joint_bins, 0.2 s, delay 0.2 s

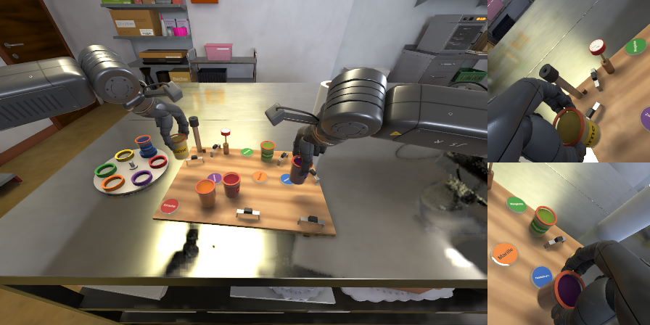R joints 125 43 -95 116 -105 87 -100, 504 -147 129, 0 0 -100, 99 -12 0, 41, tips 15 19 124, 24 75 125, 6 76 125, -9 40 59, -21 40 54. L joints 130 45 -107 95 89 -64 41, 590 191 144, -1 0 -100, -98 21 1, 42, tips 15 -19 124, 24 -76 125, 6 -76 125, -10 -41 59, -21 -40 53. Torso joints 176. Base. Head 0 30. Camera 172 0 416, 76 0 -65, 0 -100 0

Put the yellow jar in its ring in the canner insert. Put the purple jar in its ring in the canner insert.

131 119 134 113 135 128 116 71 128 128 128 128 128 128 128 128 128 128 129 127 128 128 128 133 127 125 123 134 127 122 72 128 128 128 128 128 128 128 128 128 128 128 127 128 128 128 128 128 128 128 128 128
